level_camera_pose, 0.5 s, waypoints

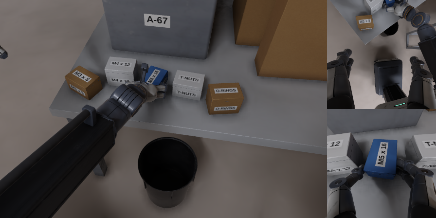R -45 599 572, 18 60 78, 97 2 -23, 64, tips 0 -42 145, 12 39 147, -12 38 147. L -357 319 435, 34 94 5, 65 -20 -74, 126, tips 0 75 145, 12 -74 147, -12 -74 147. Camera 1193, 0 78 62, 100 0 0
R489650393518560578597502477064t500500500i500500500m500500500 L411580359534594505565480426126t500500500i500500500m500500500

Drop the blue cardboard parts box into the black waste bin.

R489649393518560578597502477046t500521497i500483498m500486498
